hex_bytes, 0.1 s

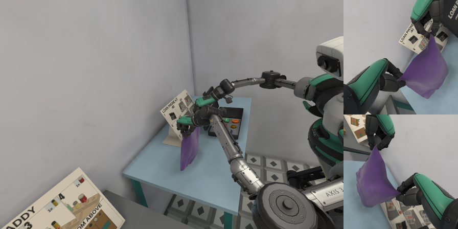R 93 425 794, -30 94 15, -95 -29 -9, 0, tips 15 40 125, 24 50 125, 6 49 127, -10 43 56, -22 42 51. L 5 422 629, -30 94 15, 52 29 -81, 0, tips 15 -39 125, 24 -49 125, 6 -49 125, -10 -43 56, -22 -41 51. Base. Camera 669, -6 44 90, 99 15 0

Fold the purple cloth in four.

856758849800800800FFF8008008008008008008008008008008008008008008008628AC84D800800800FFF800800800800800800800800800800800800800800800800800800
